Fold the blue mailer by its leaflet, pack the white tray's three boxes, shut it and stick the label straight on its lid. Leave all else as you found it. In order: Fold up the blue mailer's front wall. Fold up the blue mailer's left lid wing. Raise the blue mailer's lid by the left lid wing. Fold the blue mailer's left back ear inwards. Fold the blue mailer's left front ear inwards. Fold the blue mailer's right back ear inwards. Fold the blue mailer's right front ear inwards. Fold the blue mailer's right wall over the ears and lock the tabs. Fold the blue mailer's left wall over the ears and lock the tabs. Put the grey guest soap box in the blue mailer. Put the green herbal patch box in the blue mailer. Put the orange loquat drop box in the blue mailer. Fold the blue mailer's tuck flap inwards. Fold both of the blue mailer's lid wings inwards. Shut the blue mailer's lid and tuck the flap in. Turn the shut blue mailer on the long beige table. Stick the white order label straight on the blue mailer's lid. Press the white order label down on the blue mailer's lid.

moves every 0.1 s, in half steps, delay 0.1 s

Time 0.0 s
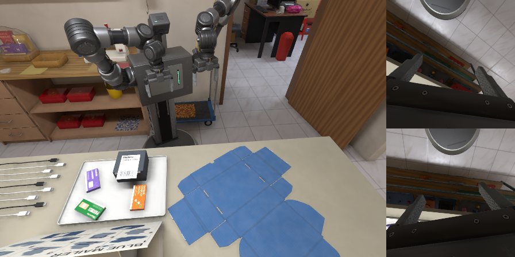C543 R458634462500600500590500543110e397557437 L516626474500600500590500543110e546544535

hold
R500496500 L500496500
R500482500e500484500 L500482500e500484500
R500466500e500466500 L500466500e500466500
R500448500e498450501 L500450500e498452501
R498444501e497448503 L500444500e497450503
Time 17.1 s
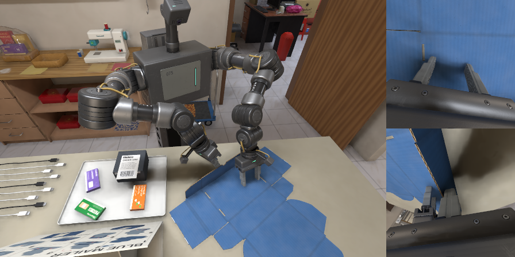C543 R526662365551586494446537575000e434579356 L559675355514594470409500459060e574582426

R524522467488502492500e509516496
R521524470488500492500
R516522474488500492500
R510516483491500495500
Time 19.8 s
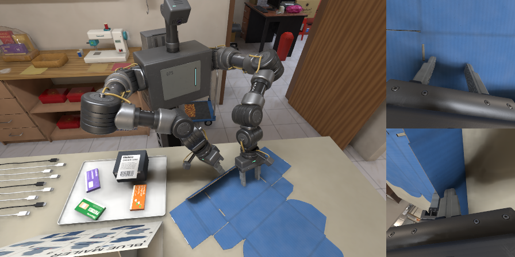C543 R528663361556581486449548571000e435582355 L559675356514594470409500459060e574582426

R460488557506500504500
R460490552e486474508
R470478540503500503500
R481466527501500502540
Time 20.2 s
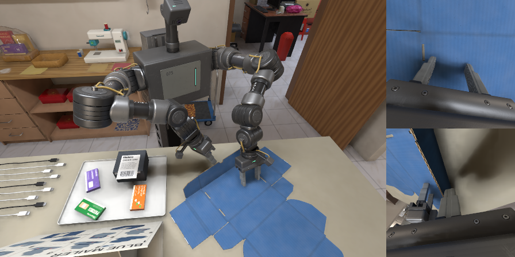C543 R521660371555583488448545573000e431578356 L559675356514594470409500459060e574582426

R493470514
hold
hold
hold
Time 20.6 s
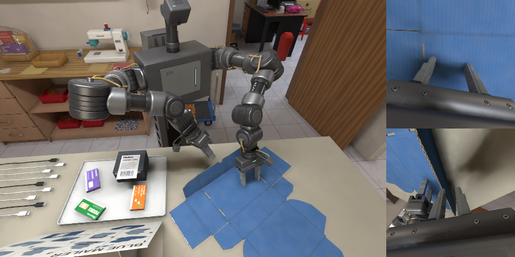C543 R519656374554583489447544573028e430573358 L559675356514594470409500459060e574582426

hold
R501500497
R503502490495504509500
R505502481490510517500
R508502477485514523500
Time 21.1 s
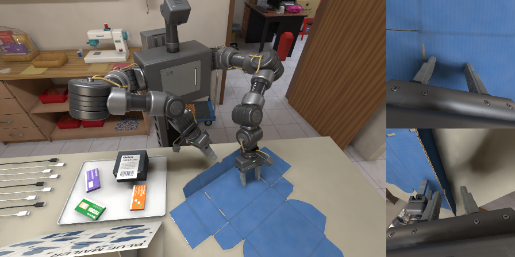C543 R519656373553584488447544573040e431572358 L559675356514594470409500459060e574582426

R508502476485514521496 L498518505
R508518477489508515500
R510536477
R511550479
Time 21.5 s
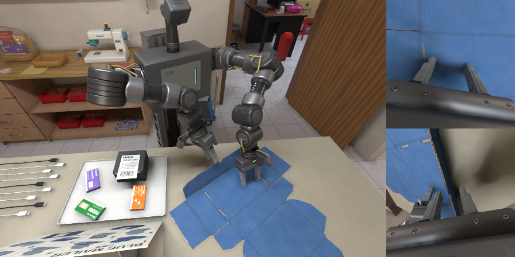C543 R520657369540588476447544573036e443566363 L559675356514594470409500459060e573582426

R512548480500500500494
R509530486
R504514494500500500494e506504500
hold
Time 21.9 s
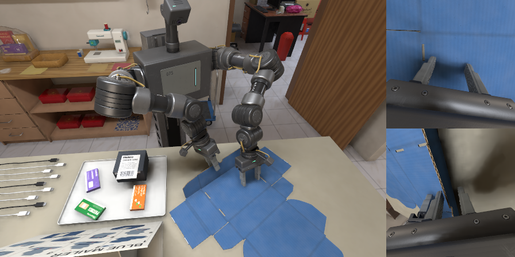C543 R522665366539589476447544573030e446573360 L559675356514594470409500459060e574582426

R502500499500500500494
hold
R501500497500500500494
hold
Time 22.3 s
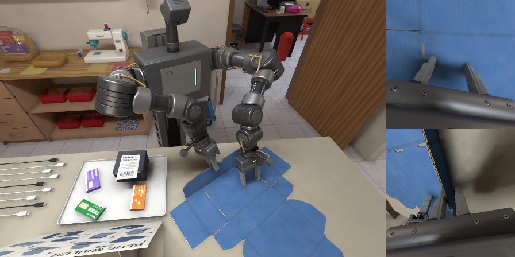C543 R523665366539589475447544573018e447572361 L559675356514594470409500459060e574582426

R499502498500500500496
hold
R502502499500500500497
hold
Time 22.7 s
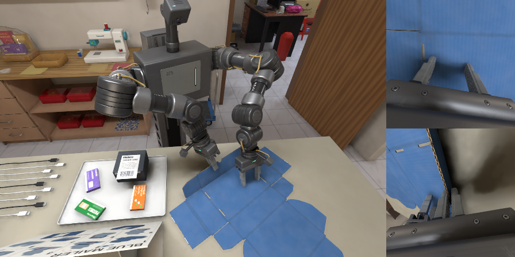C543 R522665366539589475447544573006e447573361 L559675356514594470409500459060e574582426

L498512505
L500476504
L508436503
R508500503 L542412496495498498500
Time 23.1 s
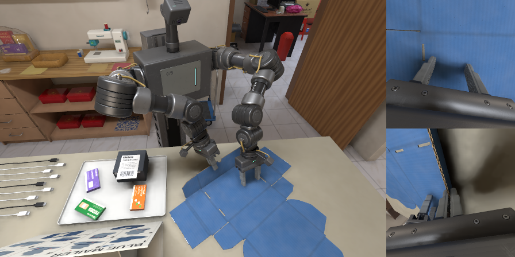C543 R522665366539589475447544573003e447572361 L558675356513595471409500459060e574582426

R513500510500502500500 L573424495490496495494
R519500514 L601450494486494493500
R522502513500502500500 L615468491484494491500
R520502512 L619476490481492490494
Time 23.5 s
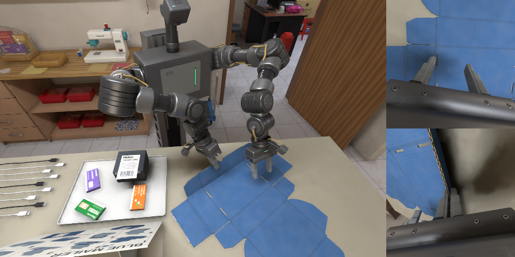C543 R524665367539589475448544573003e449572362 L570660355516593466410500457057e579573433

R518500512 L616478489481492490494e551496538
R518500512500502500500 L616476489481492490494e553506537
R519500514 L617478486481494490494e558526533
R520500513 L615490476481492490494e555546525
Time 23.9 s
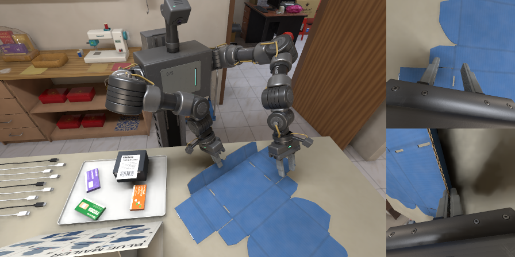C543 R528665369539589475449544574003e454572363 L593656353524587456412501453045e590573440

R520500513500500500500 L613504464483492490494
R518500512 L602518447483492490494
R515500511500502500500 L591528436480494488494
R517500510 L584536428480494488494e491584467
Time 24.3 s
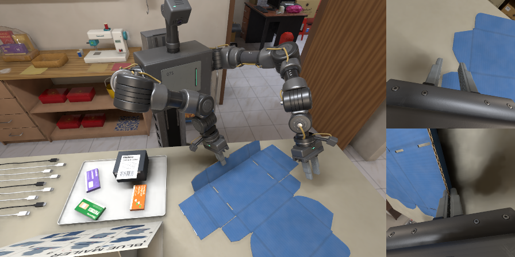C543 R532665372539589474449544574003e458572365 L615655347532579448414501448033e597582442

R518500512500502500527 L579536432481494490494
R512500508 L555526455487494494494
L522510479494498496494
R498500501 L500498494497500497494
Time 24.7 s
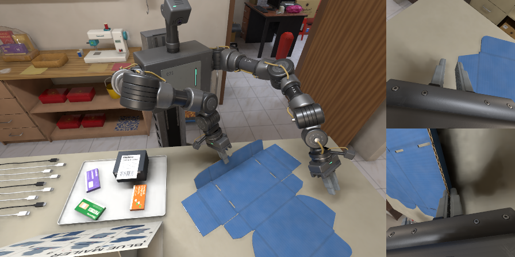C543 R535665374538589474451544575005e462572367 L630662336538572442417500445021e594596436

L494498500499500498494
L498500501500500500495
R501494502 L500502500500500500496
R491464514
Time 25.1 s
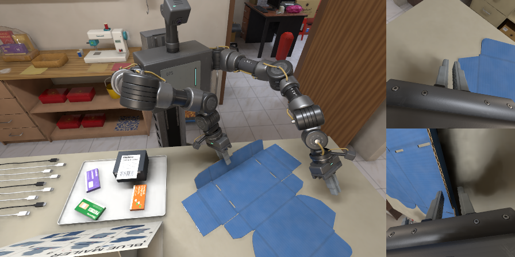C543 R535665374538588474451544575030e462572367 L630662335539571441417500445010e594597435

R482428526498496501500e480438521 L498500501500500500497
R485416521485474506500e476430527
R494430500472450511500e477442522
R505458470465436516500e477472507
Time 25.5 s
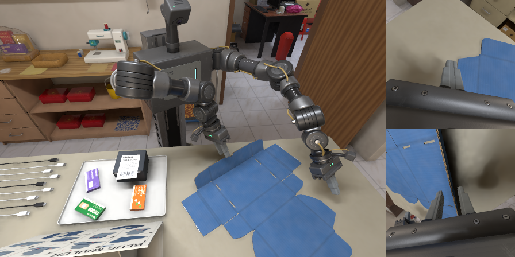C543 R533655377539588473446546571030e459563370 L630662335539571441417500445000e594597435

R511478446464432517520e474490495
R514496437464432517500e475506486
R511504435463432515500e476512482
R512506437463432515500e475514480
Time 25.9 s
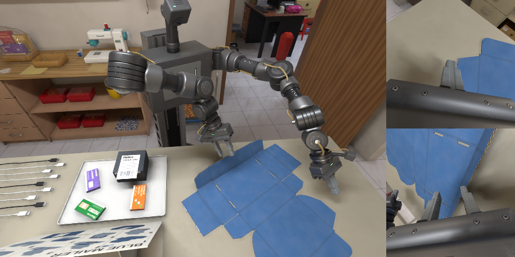C543 R534649369542586470419550529048e454560370 L630662335539571441417500445000e594597435

R512506437463430515500e476516482
R512508437463430515500e478516483
R512512437463432515500e478518483
R513520441463432515500e487522484
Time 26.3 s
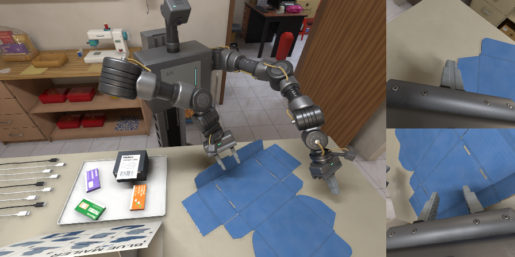C543 R537650357548583471412543477050e450563367 L630662335539571441417500445000e594597435

R513528445463432515500e487538477
R514538454463430515500e490548474
R514548464463432515500e491558471
R514554471463430515500e499560475
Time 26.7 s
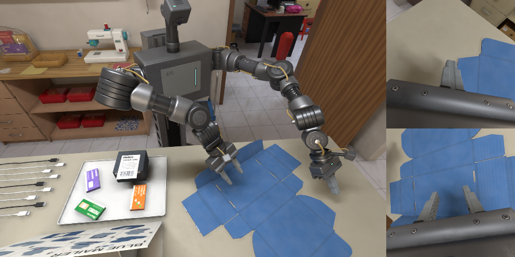C543 R539655347553581474430524433050e448569363 L630662335539571441417500445000e594597435

R512552476464436512500e498554479
R507534486475456508500e501538487
R502514495
hold
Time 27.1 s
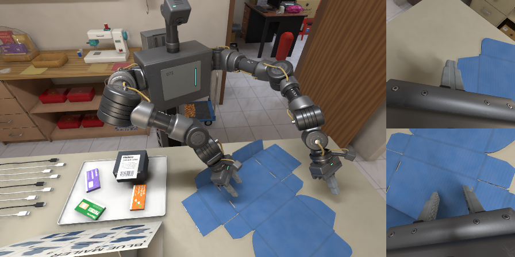C543 R542665342556580478462501407050e448579359 L630662335539571441417500445000e594597435

hold
R501500502
hold
hold
R499500503
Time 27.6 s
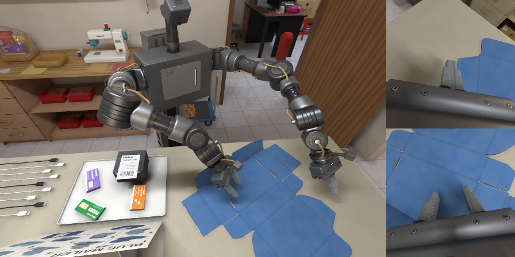C543 R542665342556580478464500407050e448580358 L630662335539571441417500445000e594597435

R500500504
hold
hold
hold
R500518500 L496528495
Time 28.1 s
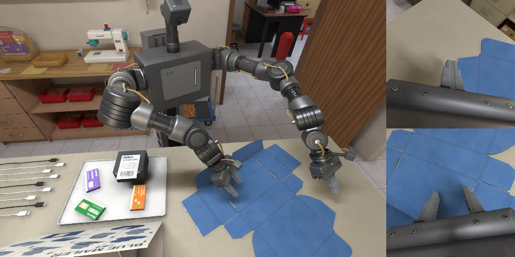C543 R542665342556580478463500407050e448580358 L630662335539571441417500445000e594597435

R500536500 L493556492
R499546498501502502500 L492566490500502500500
R501538497 L497548493
R500528500 L499530496
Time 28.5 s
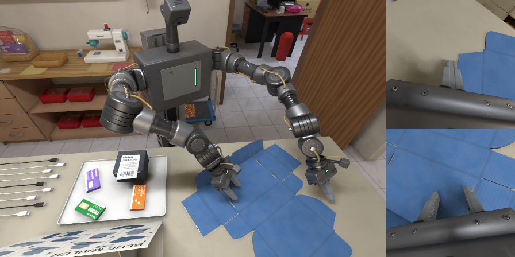C543 R542672342556580478463500407050e449584358 L629671333539571441416500445000e592603434

R501520502e500526494 L497522499
R502516499e497528493 L497512499
R502518499e497530493 L497508497
Re500522496 L493502494
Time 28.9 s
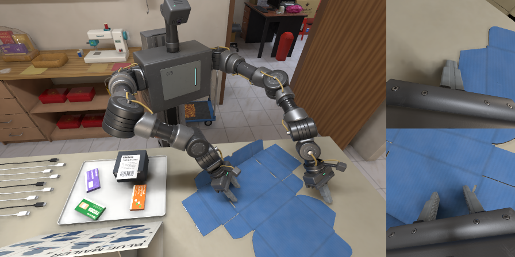C543 R542674342556580477463500407050e449588357 L628675333539571441416500445000e591606433

L489504489
L489502489
hold
L498494494497500503500
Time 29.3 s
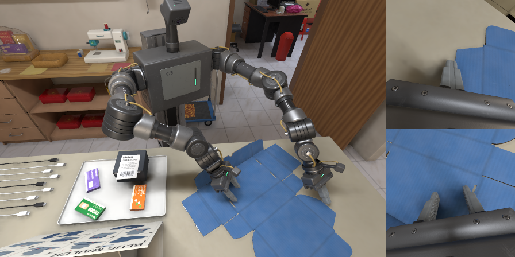C543 R542674342556579477463500407050e448590356 L627675332539571441416500445000e590607432

R502518499 L496484495495500509500
L493476492493500514500
L490476491490502517500
L485476489485502523500
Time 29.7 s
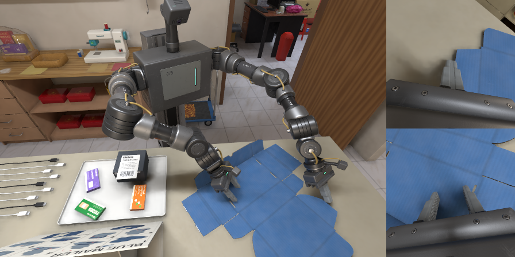C543 R542674342556580477462500407050e448590356 L626671332536570438417494445000e592605433

L480476487483502528500
L474474482483502528500
L469476480486502525500
L466478479495502509500
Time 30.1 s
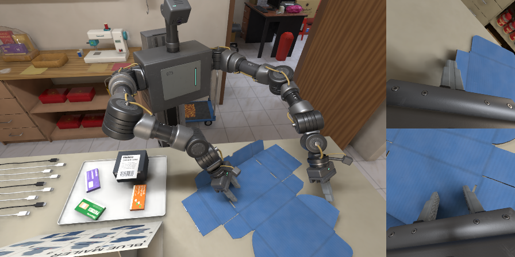C543 R542674342556580477462500407050e448590356 L624666330525568431419475447000e597604437

L463482476504502494500
L457486474511502485500
L459494473515502483500
L468504474
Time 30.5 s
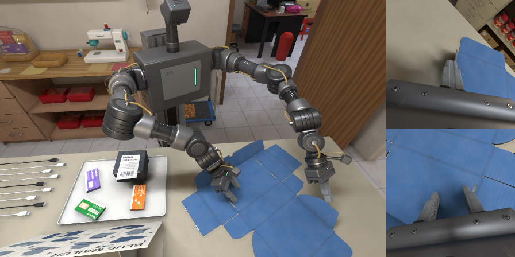C543 R542674342556579477462500407050e448590356 L618661326528568432418479446000e593601434

L479514474503502501500
L481524473490502519500
L476532473481502533500
L470540473478500541500
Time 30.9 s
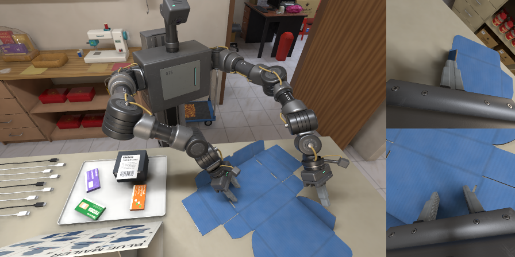C543 R542674342557579477462500408050e448590356 L613660322524567430419475447000e587601430

L470534473479500539500
L477522481485500527500
L487516488490502517500
L494510491
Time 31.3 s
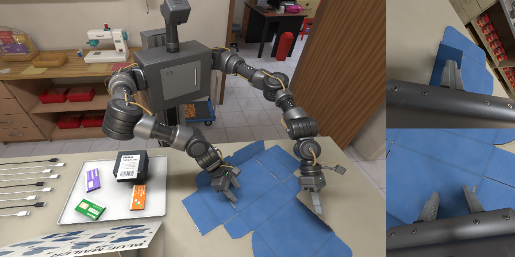C543 R542674342556579477462500407050e448590356 L608665318510562422427452452000e591609433

hold
hold
L504502500
L521490511
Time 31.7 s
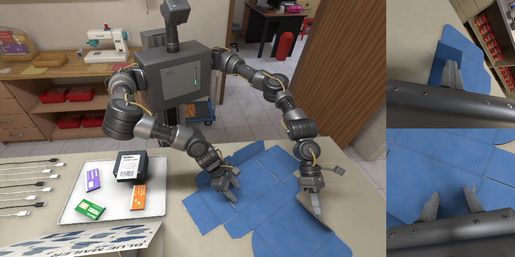C543 R542674342556579477462500407050e448590356 L607666318509561421427450453000e592611433

L541478522
L558476533
L561486536
L561494534
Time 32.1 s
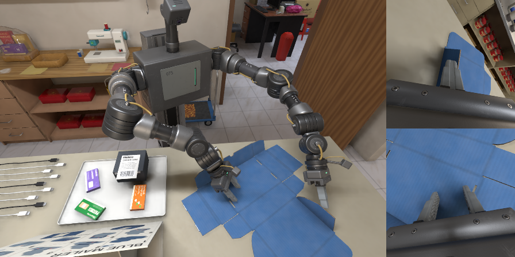C543 R542674342556579477462500407050e448590356 L615662323509561421427450453000e597608437

L552498529499500503500
L531492520493500514500e532500532
L511486513487500522540e533502534
L496484501494500511500
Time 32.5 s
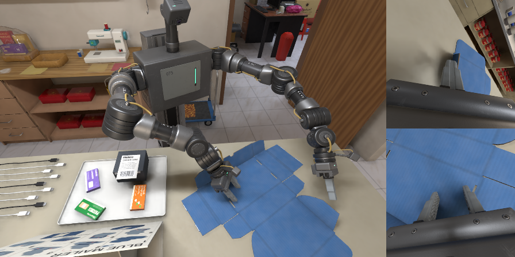C543 R542674342556579477462500407050e448590356 L623660328506559419430445455000e604607444

L491488493506500493500
L489492489507500486500
L495500493505500491500
hold
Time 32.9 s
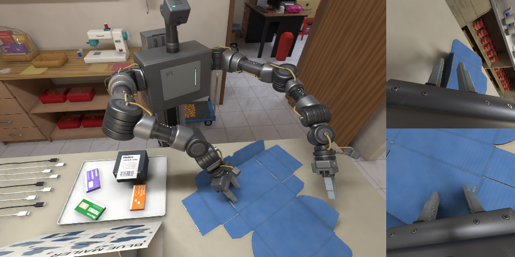C543 R542674342556579477462500407050e448590356 L621657328507559420429447454035e604605444

hold
hold
hold
hold
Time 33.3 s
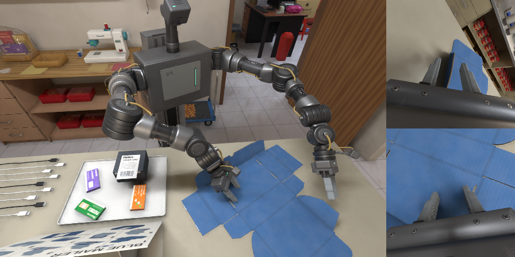C543 R542674342556579477462500407050e448590356 L621657328507560420429447454040e604604444

hold
hold
hold
L505506496
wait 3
L491514482506502493500
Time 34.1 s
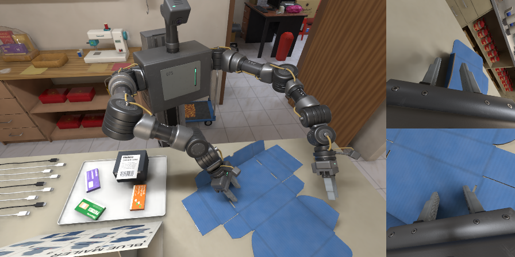C543 R542674342556579477462500407050e448590356 L621658328507560420429447454040e604605444

L480524471511504485497
L473534470
L479538480503500492497
L486542486
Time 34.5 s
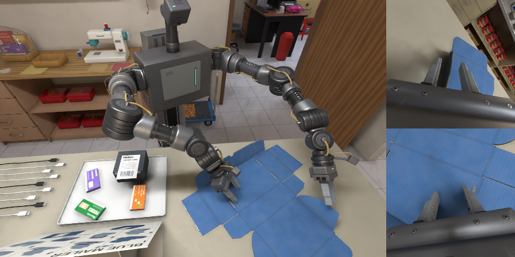C543 R542674342556579477462500407050e448590356 L618661324509563423424454453037e598606438

L489540489500500500497
L492528490
L495514493500500500497
hold
